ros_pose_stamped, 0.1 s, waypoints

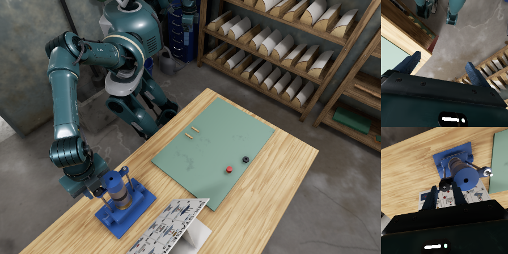R 140 -742 268, 0 -1 -100, 54 84 -1, 35. L 271 98 273, 0 0 -100, 0 100 0, 110. Base. Camera 443 -971 937, -8 60 -79, 99 16 2
right_pose: {position: {x: 0.1401, y: -0.7425, z: 0.2682}, orientation: {x: 0.281, y: 0.960, z: -0.003, w: 0.000}}
right_gripper: {position: 0.0347}
left_pose: {position: {x: 0.2714, y: 0.0976, z: 0.2727}, orientation: {x: 0.000, y: -1.000, z: 0.000, w: 0.000}}
left_gripper: {position: 0.1100}
base: {forward: 0.0000, left: 0.0000, turn_left: 0.000}

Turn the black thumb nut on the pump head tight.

right_pose: {position: {x: 0.1394, y: -0.7422, z: 0.2676}, orientation: {x: 0.057, y: 0.998, z: -0.001, w: 0.000}}
left_pose: {position: {x: 0.2713, y: 0.0976, z: 0.2727}, orientation: {x: 0.000, y: -1.000, z: 0.000, w: 0.000}}
base: {forward: -0.0005, left: -0.0002, turn_left: 0.000}
